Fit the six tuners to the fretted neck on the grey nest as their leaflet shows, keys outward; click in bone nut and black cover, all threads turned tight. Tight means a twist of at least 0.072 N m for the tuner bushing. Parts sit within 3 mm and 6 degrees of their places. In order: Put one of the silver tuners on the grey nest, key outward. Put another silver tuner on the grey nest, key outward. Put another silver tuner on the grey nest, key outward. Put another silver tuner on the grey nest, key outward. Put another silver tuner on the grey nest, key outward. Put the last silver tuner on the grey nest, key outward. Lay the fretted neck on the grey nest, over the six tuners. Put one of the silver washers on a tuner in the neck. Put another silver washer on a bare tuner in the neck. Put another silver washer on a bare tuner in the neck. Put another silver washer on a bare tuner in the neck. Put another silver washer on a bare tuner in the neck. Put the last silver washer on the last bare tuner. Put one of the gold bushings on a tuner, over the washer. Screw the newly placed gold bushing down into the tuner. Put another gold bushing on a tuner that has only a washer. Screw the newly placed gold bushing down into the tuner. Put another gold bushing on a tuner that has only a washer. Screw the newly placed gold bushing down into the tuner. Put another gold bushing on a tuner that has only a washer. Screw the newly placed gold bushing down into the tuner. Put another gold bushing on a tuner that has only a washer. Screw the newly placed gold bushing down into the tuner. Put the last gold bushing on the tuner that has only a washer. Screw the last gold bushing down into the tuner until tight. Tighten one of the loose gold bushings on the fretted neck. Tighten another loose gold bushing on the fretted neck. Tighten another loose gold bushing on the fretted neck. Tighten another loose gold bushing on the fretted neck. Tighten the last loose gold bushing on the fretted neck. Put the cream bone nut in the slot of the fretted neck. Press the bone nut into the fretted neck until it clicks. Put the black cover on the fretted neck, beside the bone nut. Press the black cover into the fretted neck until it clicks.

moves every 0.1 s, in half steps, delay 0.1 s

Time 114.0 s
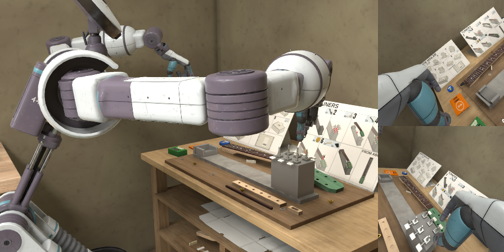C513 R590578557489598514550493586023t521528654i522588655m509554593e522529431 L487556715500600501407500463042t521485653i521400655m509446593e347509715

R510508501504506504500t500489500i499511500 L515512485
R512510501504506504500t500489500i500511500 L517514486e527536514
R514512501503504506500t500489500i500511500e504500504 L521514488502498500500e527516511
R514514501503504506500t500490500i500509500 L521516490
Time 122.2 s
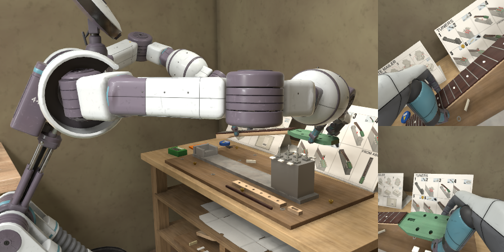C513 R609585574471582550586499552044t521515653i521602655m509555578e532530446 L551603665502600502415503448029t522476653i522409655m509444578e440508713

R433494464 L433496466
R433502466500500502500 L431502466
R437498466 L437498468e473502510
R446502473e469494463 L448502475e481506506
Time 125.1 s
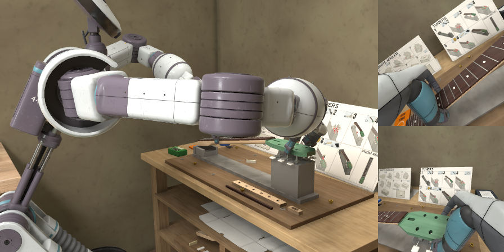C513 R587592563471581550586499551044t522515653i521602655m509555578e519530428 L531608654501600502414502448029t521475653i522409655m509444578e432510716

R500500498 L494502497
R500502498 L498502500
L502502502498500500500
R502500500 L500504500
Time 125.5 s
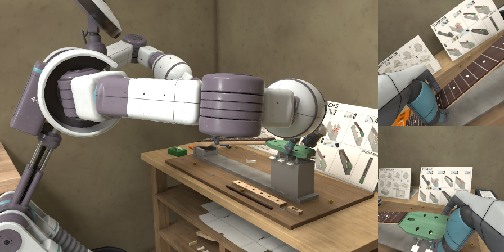C513 R587592563471581550586499551044t522515653i521602655m509555578e519530428 L531608654501600502414502448029t521476653i522409655m509444578e432510716

R502502500 L498506500
R500504498 L498510500
R500506498 L498514500
R500508500 L498518500500500500500
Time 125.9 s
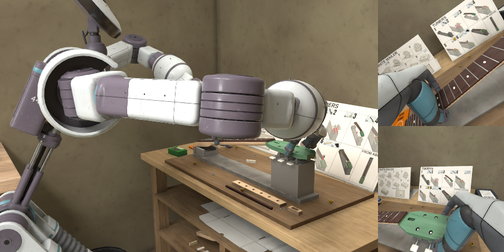C513 R588593563471581551586499551044t521515653i521602655m509555578e519531428 L531609654501600501415502448029t521476653i522410654m509444578e432511717

R500508500498500500500 L500520500
R500508500 L500520502
R500508502 L500518502
R500510502 L498516502
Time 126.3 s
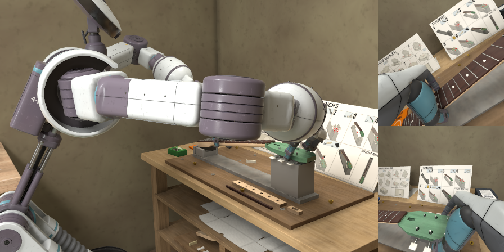C513 R588596563472582550586499551044t521515653i521602655m509555578e519531428 L531612654501600501415502448027t521474653i522411654m509444578e433512716

R500508500 L500510500t501486498i502514498
R500506498 L500506498
R500504498 L500504498t501487498i502512498
Lt501486497i502513497
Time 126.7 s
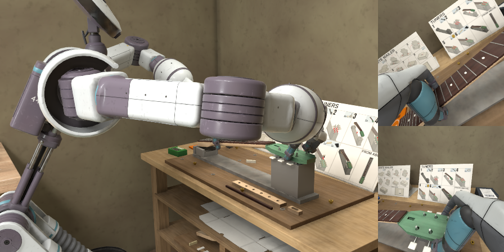C513 R588597563471582550586499551044t521515653i521602655m509555578e519532428 L531614654501600501415502448019t521469652i523416654m509444578e434513716

hold
L500500500
hold
L500500500t500491498i501509498
Lt500497500i500503500
Lt500501500i500499500
hold
Lt500501500
Lt500501500i500499500
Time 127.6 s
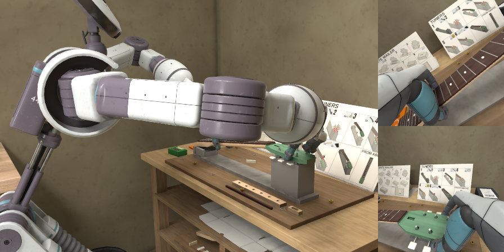C513 R588597563471582550586499551044t522515653i521602655m509555578e519532428 L531615654501600501415502448020t521470652i523415654m509444578e434514716

Lt500503500i500497500
Lt500508500i499492500m500501504
Lt500512500i498488500m500502509
Lt500511501i499489501m500502509
Lm500500508
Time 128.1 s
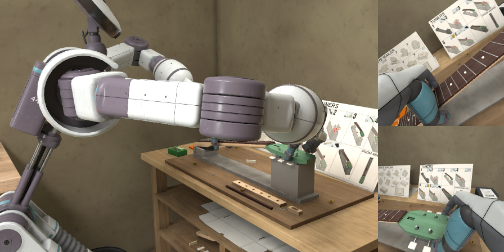C513 R588597563471582550586499551044t522515653i521602655m509555578e519532428 L531615654501600501415502448034t521480653i522404654m509446585e434513716

Li500497500m500500506
hold
Lm500500502
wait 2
L500500500500502500500
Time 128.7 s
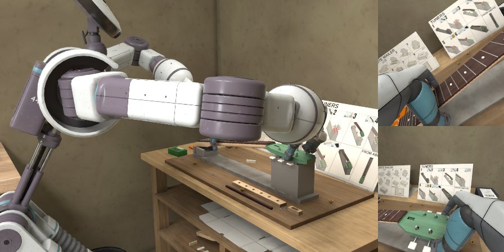C513 R588597563471582550586499551044t522515653i521602655m509555578e519532428 L531615654501600501415502448041t521484653i521400655m509446592e434513716

hold
L500500500500498500500
L500490500
L502480500502498502500
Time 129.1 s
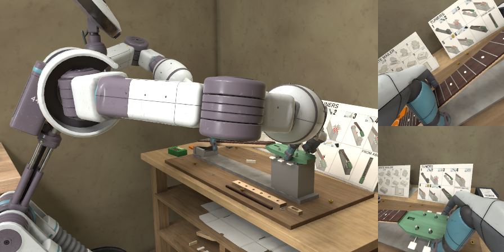C513 R588597563471582550586499551044t522515653i521602655m509555578e519532428 L531615654501600501414502448041t521484653i521400655m509446592e434513716

L502476502
L502480500502498504500
L500488500
hold
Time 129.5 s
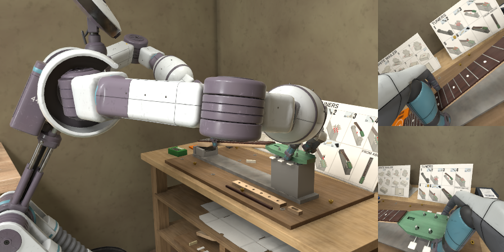C513 R588597563471582550586499551044t522515653i522602655m509555578e519532428 L531610654500600502415501447041t521484653i521400655m509446592e434511716

hold
Lt500498500i500502500
Lt500495500i500505500
Rt499515499
Lt500496500i500505500
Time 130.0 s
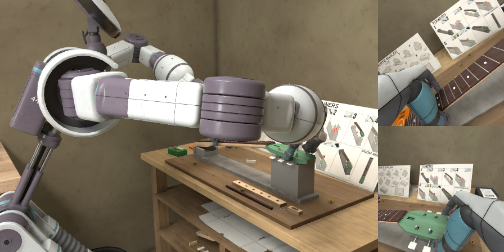C513 R588597563471582550586499551044t522515653i522602655m509555578e519532428 L531610654499600502415500447038t521482653i521402655m509446592e434510716

Lt500496500i500505500
Lt500496500i500505500
Lt500496500i500505500
Lt500496500i500499500
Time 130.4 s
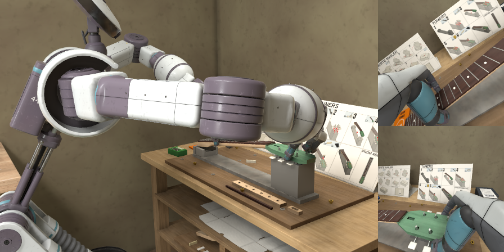C513 R588597563471582550586499551044t522515653i522602655m509555578e519532428 L531610654499600502415500447031t521477653i522407655m509446592e434510716

Lt501496499i501505499
Lt501490498i501511498m500500497
Lt501486497i502516497m500501496
Lm500500496
Lt501485498i502516498m500500496
Lm500500496
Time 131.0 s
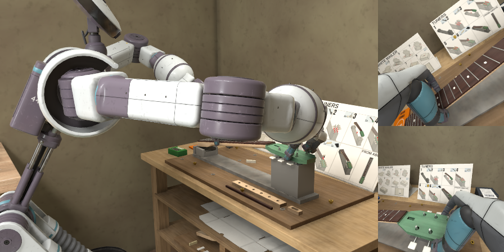C513 R588597563471582550586499551044t521515653i522602655m509555578e519532428 L531610654499600502415500447027t521475653i522409654m509446589e434510716

Lm500500496
hold
L500498500t501485497m500500496
L500496502
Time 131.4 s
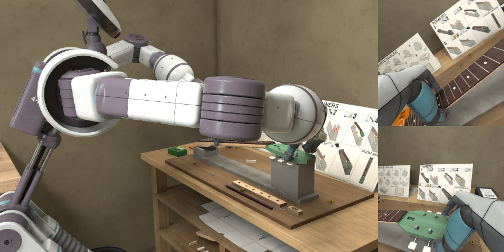C513 R588597563471582550586499551044t521515653i522602655m509555578e519532428 L531610654499600503415500447028t521475653i522409655m509446584e434510716

L498498500m500499497
hold
R498504500 L500500500
L502500502i502515497m500499498
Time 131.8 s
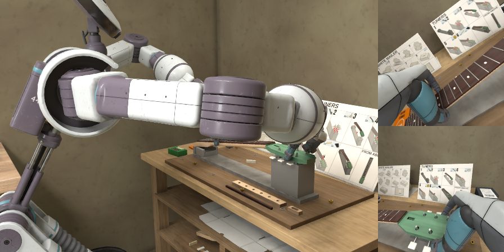C513 R588597563471582550586499551044t521515653i522602655m509555578e519532428 L531610654499600502415500447028t521475653i522409655m509445580e434510716

R500504500 L500502500
R500504500500498500500 L498504498
hold
R500504500498500498500 L502506500498500500500
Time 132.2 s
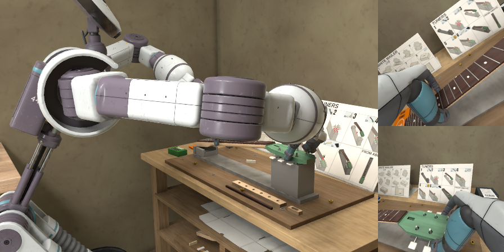C513 R588597563471582550586499552044t521515653i521602655m509555578e520532429 L531610654499600503415501447028t521475653i522409655m509444578e434510716

L502508500
L498508500
R500506500498500500500 L500512498498500498500
L500516498
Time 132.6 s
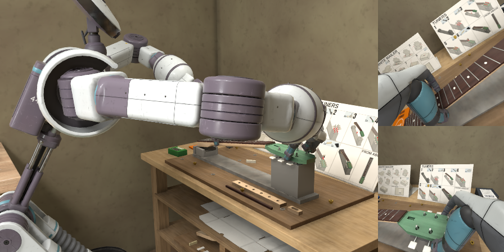C513 R587597563472582549586499552044t521515653i521602655m509555578e520532429 L531610654500600502415501447028t521475653i522409655m509444578e434510716

R500506500498500500500 L500516500
R500506500498500500500 L500516500498500500500
R500506500496500498500 L502516498
L502516500498500500500
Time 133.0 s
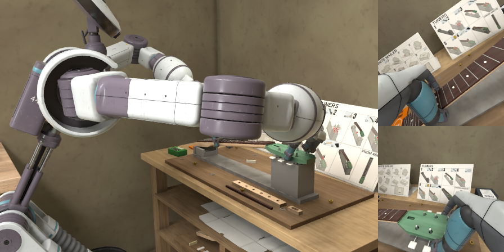C513 R587597563472583549586499552044t522515653i521602655m509555578e520531429 L531612654501600501415501447027t521474653i522410654m509444578e434512716

L502508500t502487498i502513498
R500506500498500500500 L500506500498500498500
L500506500t501487498i501511498e493514505
R500508500 L500506500498500500500t501487498i502512498e496510502
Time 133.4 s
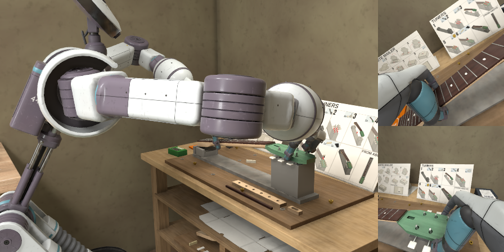C513 R588597563473584547586499552044t522515653i521602655m509555578e520531429 L531614654501600500415501447018t522469652i523417654m509444578e434513716

Re498500498 L502504500e496504502
R500508498498500500500 Lt500488497i501512497e498502502
Lt500489498i501511498
hold
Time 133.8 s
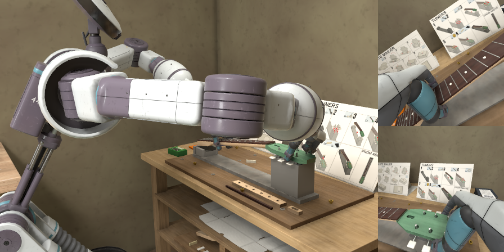C513 R588598563473584547586499551044t521515653i521602655m509555578e520531429 L531615654502600499416501447013t522465652i524420654m509444578e433515717

R498502498
hold
Lt500493499i501506499
Lt500499500i500501500
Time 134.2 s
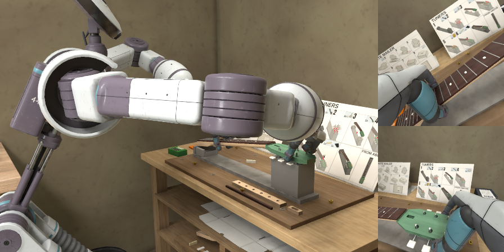C513 R588598563473584547586499552044t521515653i521602655m509555578e520531429 L531616654501600499416501446015t522467653i523419654m509444578e434515717

Lt500500499i500499500
Lt500500499
Lt500500499
Lt500501500i500500499
Lt500503500i499497499
Lt499509501i498490500m500501506
Lt499514501i498485501m500502509
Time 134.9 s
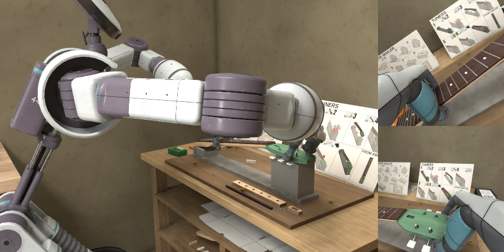C513 R588598563473584547586499551044t521515653i521602655m509555578e520531429 L531615654502600499415501447019t522470652i523416654m509444578e433515717

Lt500513501i499487501m500501510
Lm500500508
Lt500503500i500497500
Lm500500503
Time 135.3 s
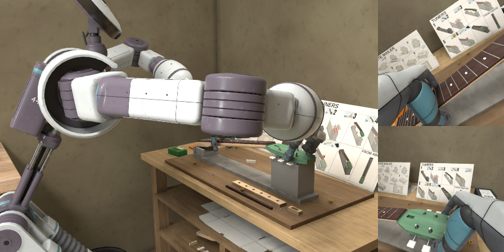C513 R588598563473584547586499551044t521515653i521602655m509555578e520531429 L531615654502600499415501447041t522484654i521401655m509446590e433515717

hold
L500500500500502500500
hold
hold
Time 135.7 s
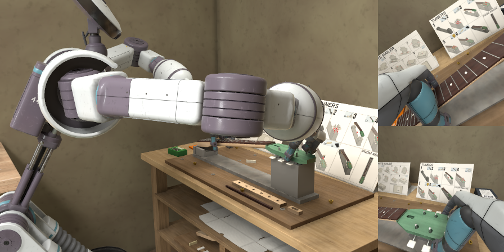C513 R588598563473584547586499551044t521515653i521602655m509555578e520531429 L531615654501600499415501447042t521485653i521400655m509446592e433515717

hold
L500494500
L500484500504498502500
L500474500506498503500
L500472500506500505500
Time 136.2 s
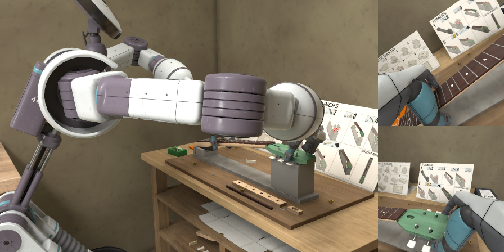C513 R588598563473584546586499551044t521515653i521602655m509555578e520531429 L531613654501600500415501447042t521485653i521400655m509446592e433513717

L498478500
L500488500
hold
hold
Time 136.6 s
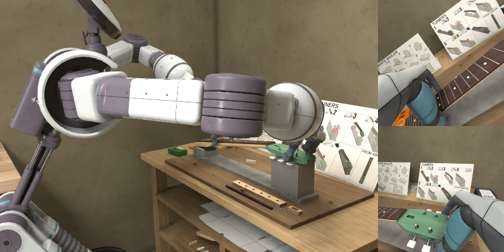C513 R588598563473584547586499551044t521515653i521602655m509555578e520531429 L531609654499600502415500447042t521485653i521400655m509446592e434510716

Lt500497500i500503500
Lt500495500i500505500
Lt500495500i500505500
Lt500496500i500505500
Lt500496500i501505500
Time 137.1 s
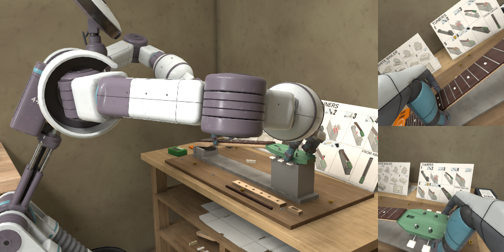C513 R588598563473584547586499551044t521515653i521602655m509555578e520531429 L531609654499600502415500447035t522480653i521405655m509446592e434510716

Lt500496500i501505500
Lt500496500i500501500
Lt500496500
Lt500498499i500504499
Lt500493499i501511499m500500497
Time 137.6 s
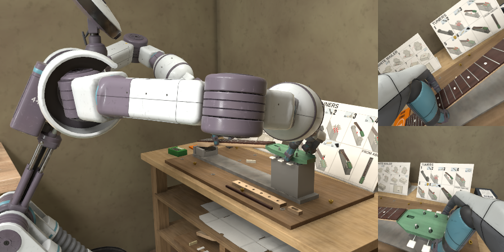C513 R588598563473584547586499551044t521515653i521602655m509555578e520531429 L531609654499600502415500447029t521476653i522407655m509446592e434510716

Lt501487498i502516498m500501496
Lt501485497i502516497m500500496
Lt501484497i502517497m500500496
Lm500500496
Lm500500496
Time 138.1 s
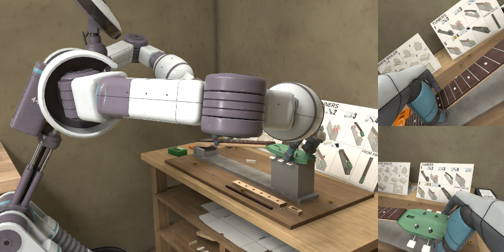C513 R588598563473584546586499552044t521515653i521602655m509555578e520531429 L531609654499600502415500447028t521475653i522409655m509446587e434510716

Lm500500496
hold
L500498500502500500500m500500497
L500496502
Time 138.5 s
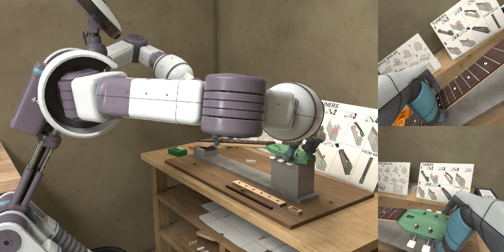C513 R588598563473584546586499552044t521515653i521602655m509555578e520531429 L531609654499600502415500447028t521475653i522409655m509446582e434510716

R498502502 Lm500499498
hold
Lm500498498
L502500500
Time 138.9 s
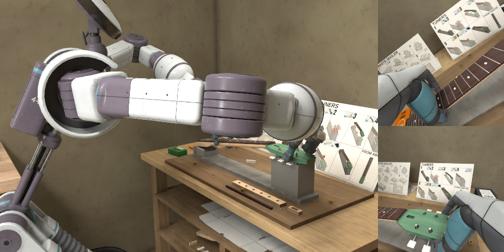C513 R588598563473584547586499551044t521515653i521602655m509555578e520531429 L531609654499600503415501447028t521475653i522409655m509445580e434510716

L500502500
R500502500 L498502498498500500500
L496502498
L500504500
L502506502
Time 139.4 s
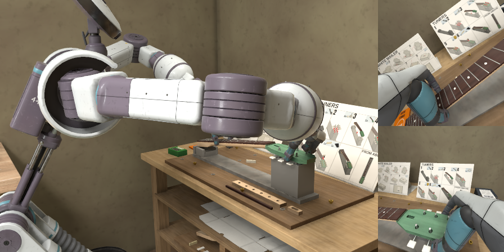C513 R588598563473584546586499551044t521515653i521602655m509555578e520531429 L530609654499600502415500447029t521476653i522410655m509444578e434510716

R500502500498500498500 L502502500
L500502498498500498500
L500504500
R500502500498500500500 L500506500
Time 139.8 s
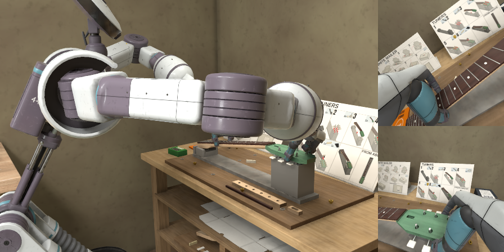C513 R588598563474585546586499551044t521515653i521602655m509555578e520530429 L531611654500600502415500447029t521476653i522410655m509444578e434511716

R500502500 L502506500498500500500
R500502500498500498500 L502508500
R500502500498500498500 L500506500498500498500
L500506500498500498500
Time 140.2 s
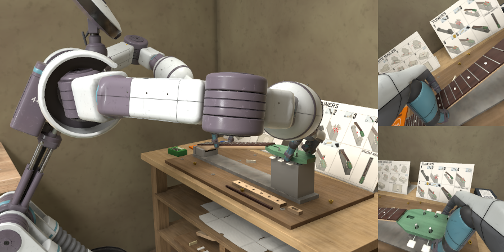C513 R588598563474586545586499551044t521515653i521602655m509555578e520530430 L531613654500600500415500447029t521476653i522410655m509444578e434512716

R500502500498500498500 L500506500
L502506498498500500500
R500504500 L500504498
R500504500498500500500 L500504500
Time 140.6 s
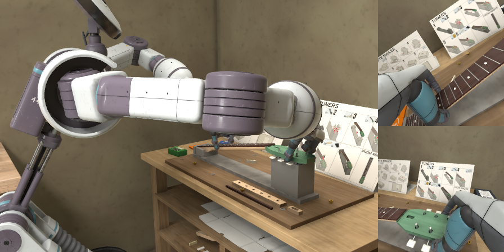C513 R588598563475586544586499551044t521515653i521602655m509555578e521530430 L531614654501600499415500447029t521476653i522410655m509444578e433513717

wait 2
Rt500513499i501488499 Lt501487498i502513498
Rt500505500i500495500 Lt500495499i500505499
Rt500499500i500501500 Lt500501500i500499500
hold
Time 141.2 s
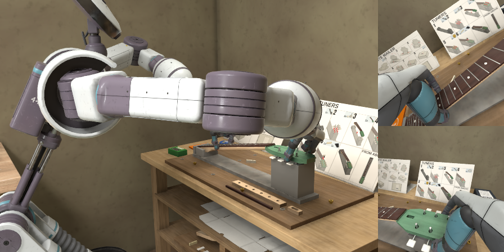C513 R587598563475587543586499551045t521514653i521603655m509555578e521530430 L531614654501600499415500447030t521477653i522409655m509444578e433513717

R500504500t500499500 Lt500501500
Rt500499500i500501500 Li500499500
Rt499497500i500502500 Lt500502500i499498500
Rt499492500i500506500m500499504 Lt500506500i499493500m500501504
Rt500491500i500506500m500498508 Lt500508500i500492500m500501507
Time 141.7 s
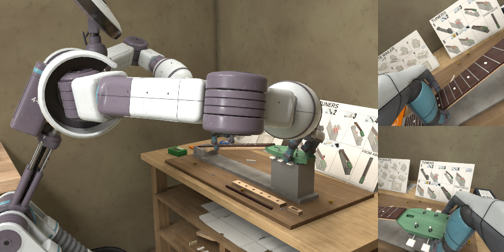C513 R587599563475587543586499551048t521512653i521605655m509555578e521530430 L531615654501600499415500447033t521479653i521407655m509444578e433513717

Ri500503500m500499510 Lt500505500m500500507
Rt500498500m500500508 Lm500500508
Rt500501500m499501506 Lm500500507
Lt500499500m500501505
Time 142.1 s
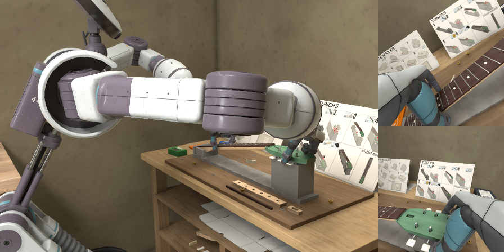C513 R587599563475587543586499551058t521504653i521610655m509554589e521530430 L531615654501600499415500447043t521485653i521399655m509445587e433513717

L500500500500502498500
Rm500500501 Lm500500501
hold
R500498498 L500498500500498500500
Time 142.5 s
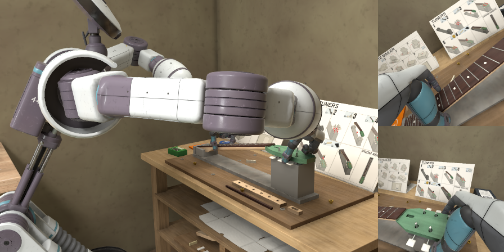C513 R587599563475587543586499551057t521505653i521610655m508554592e521530430 L531615654502600499415501448042t521484653i521399655m509446592e433514717

R505484492 L500482500
R509466485 L500460498
R509448485 L498444498e482476502
R505442488 L498438500e480476502
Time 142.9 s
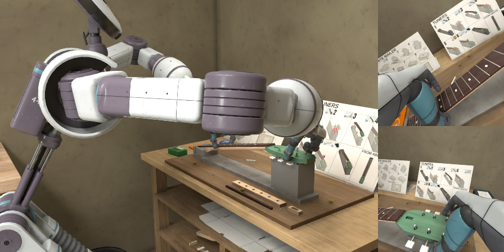C513 R589595562475587543586499551057t521505653i521610655m508554593e520529429 L531611654502600499415501447042t521484653i521399655m509445592e432512717

R503448494 L498446502e484480501
R502460498 L500458502
R502480500 L502480500
L502494500
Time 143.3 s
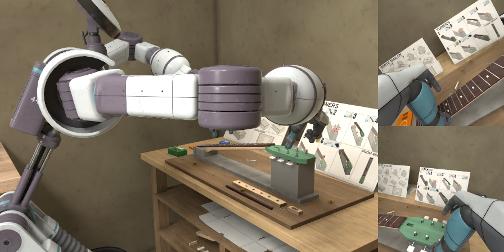C513 R589584560475587543586499551057t521505653i521610655m508554593e518526427 L530599654502600499415501447042t521484653i521399655m509445592e428507717

hold
hold
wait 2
R498500500
hold
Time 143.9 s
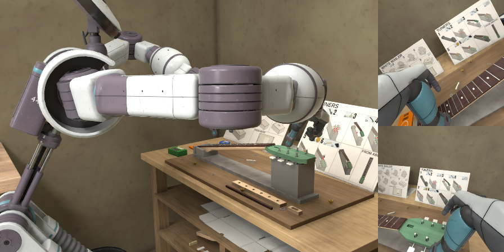C513 R589584560475587543586499551057t521505653i521610655m508554593e518526427 L531598654502600499415501447042t521484653i521399655m509445592e428507717

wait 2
Ri500501500
Rt500497500i500505500
Rt500490500i500512500
Rt500485499i500512499
Rt500486499i500512498
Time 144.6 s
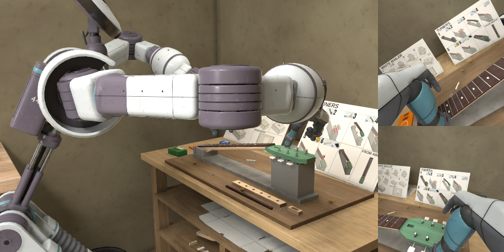C513 R589584560475587543586499551069t521498654i521620655m508554593e518526427 L531598654502600499415501447042t521484653i521399655m509445592e428507717

Rt500491498
Rt500496499
hold
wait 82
R499486506500502498500t500509502i500497501 L493480509
